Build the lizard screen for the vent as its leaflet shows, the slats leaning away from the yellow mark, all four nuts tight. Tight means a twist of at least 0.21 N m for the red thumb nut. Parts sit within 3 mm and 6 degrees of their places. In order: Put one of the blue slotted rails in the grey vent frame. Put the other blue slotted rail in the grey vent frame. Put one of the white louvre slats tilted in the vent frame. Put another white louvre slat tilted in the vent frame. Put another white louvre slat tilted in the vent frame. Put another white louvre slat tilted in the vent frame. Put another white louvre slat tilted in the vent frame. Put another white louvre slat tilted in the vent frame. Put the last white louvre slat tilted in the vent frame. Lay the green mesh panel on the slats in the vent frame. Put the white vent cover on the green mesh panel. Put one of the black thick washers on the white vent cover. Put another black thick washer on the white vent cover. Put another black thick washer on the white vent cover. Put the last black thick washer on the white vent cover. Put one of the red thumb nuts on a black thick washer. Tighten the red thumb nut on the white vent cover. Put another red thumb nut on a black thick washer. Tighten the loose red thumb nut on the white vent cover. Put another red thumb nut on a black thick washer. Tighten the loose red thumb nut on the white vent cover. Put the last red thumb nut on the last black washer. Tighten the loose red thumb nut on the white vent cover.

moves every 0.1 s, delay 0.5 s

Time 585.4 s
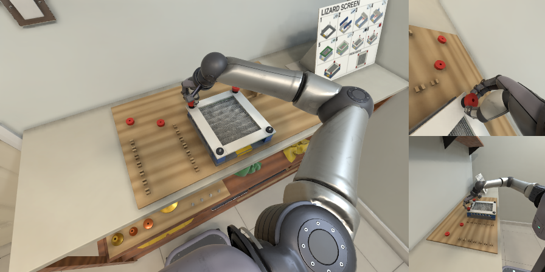C556 R493606361500600500443500582021t512522604i520556605m505555605r491537547e575563312 E473556

Rt501506499i499497500m500495499
Rt500499500i500501500m500501500
Rt500499500i500502500m500502500
Rt500497500i500503500m500503500
Rt500496500i500504500m500503500
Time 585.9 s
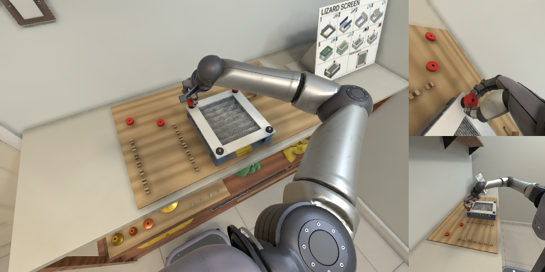C556 R493606361500600500448500585021t512521604i520556605m505555605r491537547e575563312 E473556

Rt500492500i500508500m500509500r500499502
Rt500493500i500508500m500509500r501498505
Rr501498506
Rr500499505
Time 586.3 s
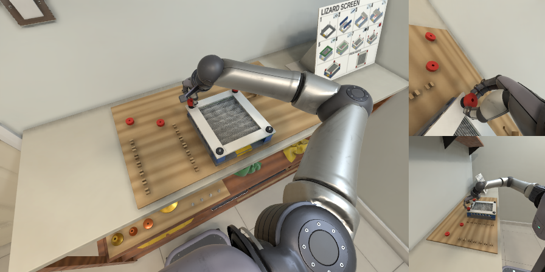C556 R493606361500600500448500585026t512519605i520558605m505557606r491537547e575563312 E473556

Rr500499503
Rr500500502
hold
R499500499500487500500r500500501
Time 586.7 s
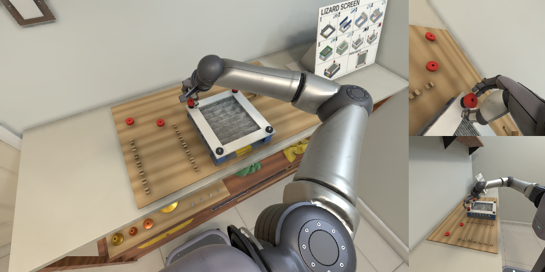C556 R493606361500600500448500585041t512512605i520566605m505566606r491535550e575563312 E473556

R499500499499466499500
R500500499500448499500e504507498
R500499500500438500500
R499498500500434501500
R498498500500431502500
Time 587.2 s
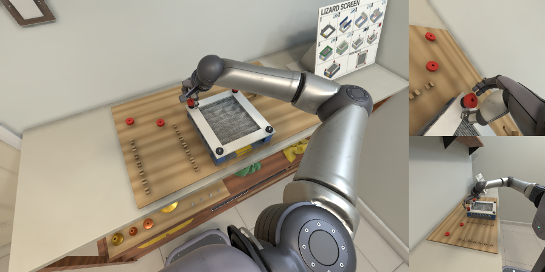C556 R492606361500600500447500585043t512511605i520567605m505567606r492534555e575563312 E473556

R497498500500428502500e464508520
R497498499500427502500
R497498498500426502500
R498498497500426502500e435503522
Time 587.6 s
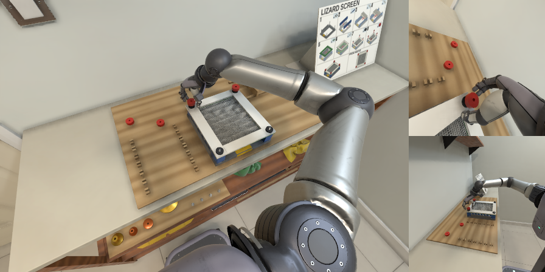C556 R493607361502600499412502547044t512511605i520567605m505567606r492534555e575565312 E473556

R498498497500434502500
R499499497499455501500
R499499498499476500500
hold
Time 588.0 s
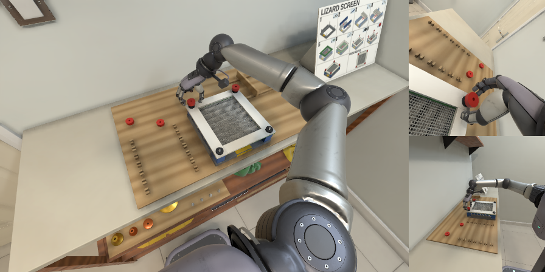C556 R493607362502600500402502482044t512511605i520567605m505567606r492534555e566566317 E473556

hold
hold
hold
R498499496501500500500
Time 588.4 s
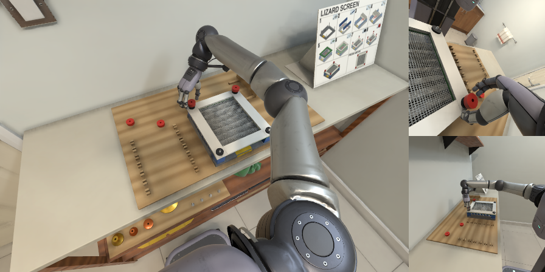C556 R492607361499600500438500422044t512511605i520567605m505567606r492534555e548568322 E473556

R497499492
R499499485
R501499479
R500500476
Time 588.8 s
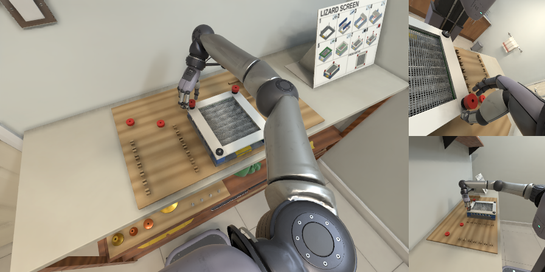C556 R492607361500600499444499417044t512511605i520567605m505567606r492534555e545568323 E473556

R496500475
R489499479t501505500
R482499484t501508500
R478499494t499509500
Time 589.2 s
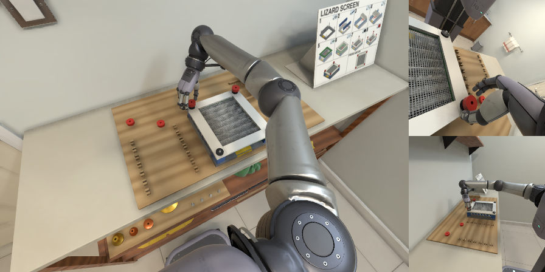C556 R492607359500600500445500417044t512511605i520567605m505567606r492534555e549568322 E473556

R477499504t496510499
R481500513t493507499
R489501520t492502499
R500501521t493498500
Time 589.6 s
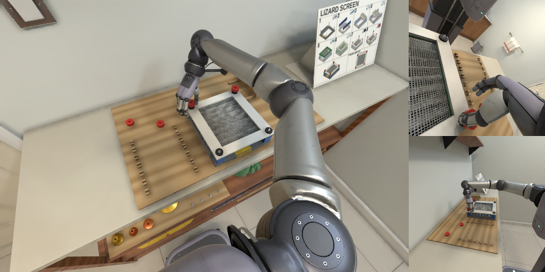C556 R491607353500600500444500417050t514505605i520567605m505567606r492534555e552568321 E473556

R510500518t496496500
R517499511t498493501
R520499503t500493501
R520499493t503492501e522503498
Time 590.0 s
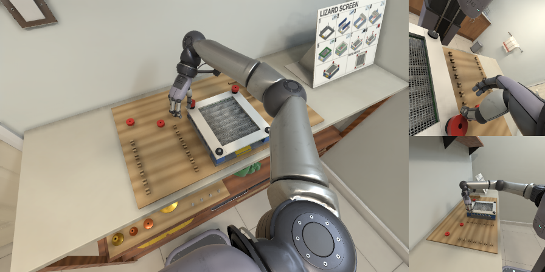C556 R485607354500600500444500417037t514517604i520567605m505567606r492534555e546568323 E473556

R517499485t506494501e526505497
R509499479t508497501
R500499476t509501501
R489499479t508505500
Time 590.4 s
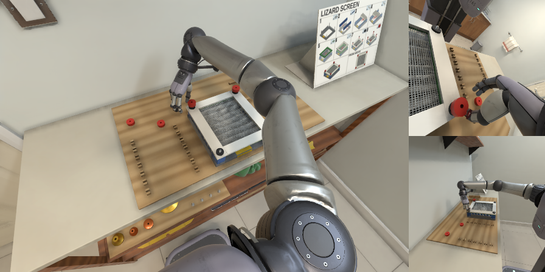C556 R487608359500600500445500417037t508517603i520567605m505567606r492534555e544567323 E473556

R482499484t505508500
R478499494t502510500
R477499503t498510500
R482499512t495508500
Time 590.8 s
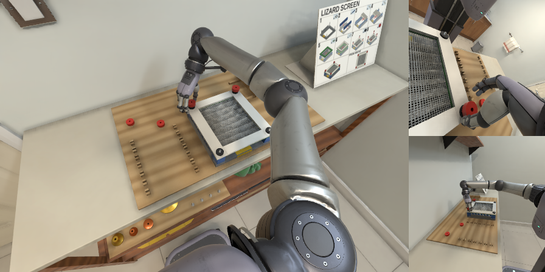C556 R492607355500600500445500417051t509504604i520567605m505567606r492534555e552568321 E473556

R488500519
R499501521t491498500
R509501519t490494500
R518501513t492490501
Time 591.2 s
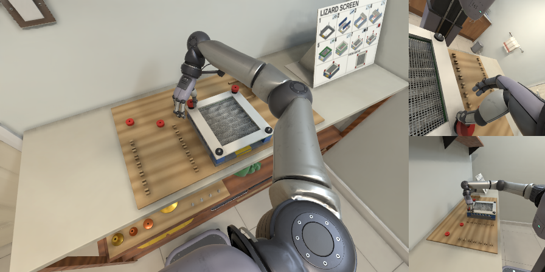C556 R487607352500600500444500417045t522509604i520567605m505567606r492534555e549568322 E473556

R522501505t496487501
R521500494t500487501
R518500485t504490501
R509499479t507495501
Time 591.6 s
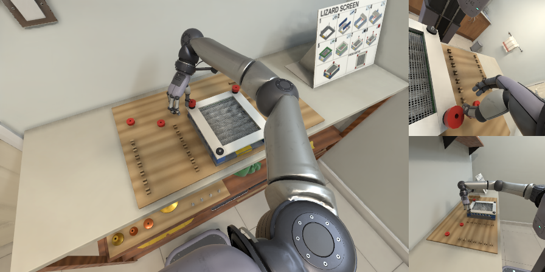C556 R485607357500600500444500417033t515522603i520567605m505567606r492534555e544567323 E473556

R500499477t509500501e519505497
R489499480t508504500
R482499485t506508500
R478499494t503510500
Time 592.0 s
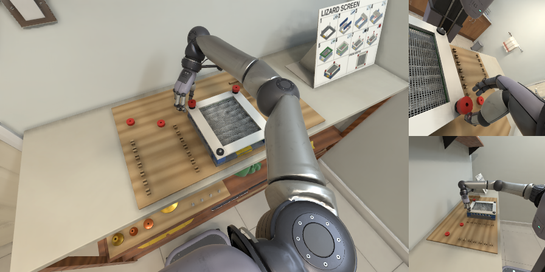C556 R490608359500600500445500417044t505511604i520567605m505567606r492534555e547567322 E473556

R477499503t499512500
R481499512t495511500
R488500519t490507500
R499501522t489501500
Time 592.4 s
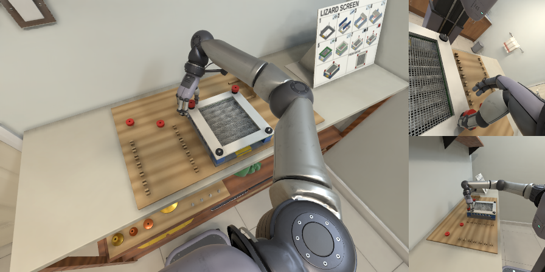C556 R491608352500600500444500417053t515501604i520567605m505567606r492534555e552569321 E473556

R509501520t490496500
R517501513t492492501
R522501505t496489501
R522501495t500488501
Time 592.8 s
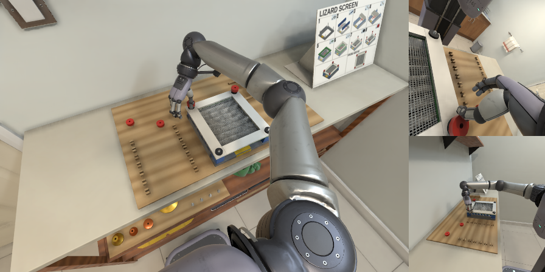C556 R485608353500600500444500417040t523515604i520567605m505567606r492534555e547569323 E473556

R518500486t505489501
R510500480t509493501
R500499477t511498501
R490499479t509503501
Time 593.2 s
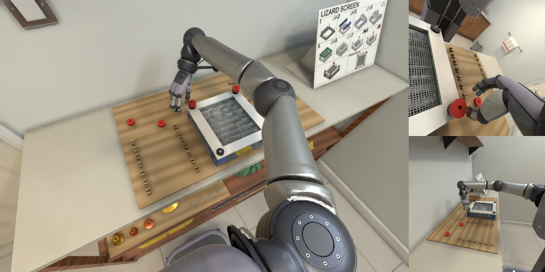C556 R487608358500600500445500417034t509521603i520567605m505567606r492534555e544568323 E473556

R482499485t507507501e497504501
R478499494t503509501
R477499503t499511501
R482500512t496510500
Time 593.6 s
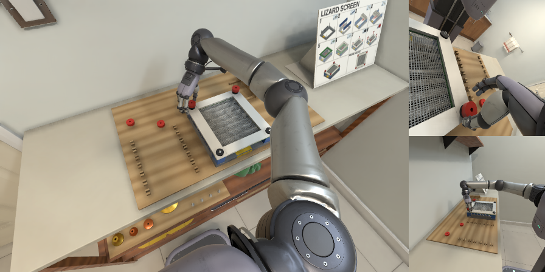C556 R492608355500600500445500417052t508503604i520567605m505567606r492534555e552568321 E473556

R488500519t492508500
R498501522t490501500
R509501521t490495500
R517501514t488491500
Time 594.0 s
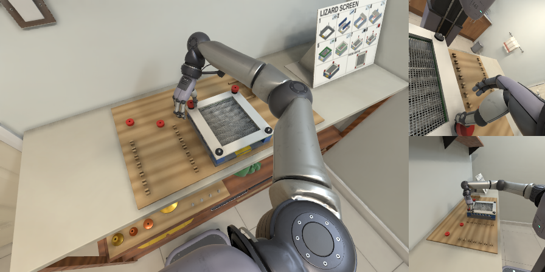C556 R488608352500600500444500417049t523505605i520567605m505567606r492534555e549568322 E473556

R522501507t492486501
R522501506t497484501
R518500508t502486501
R511499507t506491501
